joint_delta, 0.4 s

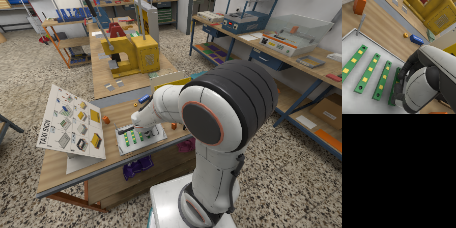R joints -25 4 138 -81 22 86, 509 143 26, 0 -9 -100, 100 0 0, 2, tips 24 49 155, 25 84 156, 9 62 105, -14 57 93, -30 55 84. Torso joints 507. Base. Head -17 48. Camera 16 134 711, 63 -19 -75, -29 -96 0

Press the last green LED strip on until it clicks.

R498528504407499597499t500501500i500500500m500500501r500500501l500500500 B500500500
